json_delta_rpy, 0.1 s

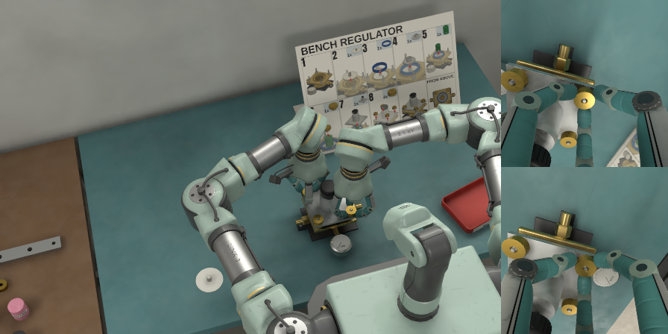R 441 -42 83, 0 0 -100, -98 22 0, 23, tips 0 -19 145, 17 11 146, -17 10 146. L 522 40 84, 1 0 -100, 68 73 0, 23, tips 0 20 145, 17 -9 146, -17 -10 146. Base. Camera -473 340 1523, 61 -10 -79, -25 -96 -7

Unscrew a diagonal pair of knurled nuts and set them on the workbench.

{"right": {"rotation": {"roll": 0.0, "pitch": 0.0, "yaw": -5.7}, "grip": 0.15, "index": {"index_x": 1.0, "index_y": -0.3, "index_z": 0.5}}, "left": {"position": {"x": -0.2, "y": -0.5, "z": 0.1}, "rotation": {"roll": 0.1, "pitch": -0.1, "yaw": -5.7}, "grip": 0.15, "thumb": {"thumb_x": 0.0, "thumb_y": 1.7, "thumb_z": 0.5}, "index": {"index_x": 1.0, "index_y": -1.4, "index_z": 0.3}, "middle": {"middle_x": -1.2, "middle_y": -0.2, "middle_z": 0.3}}}
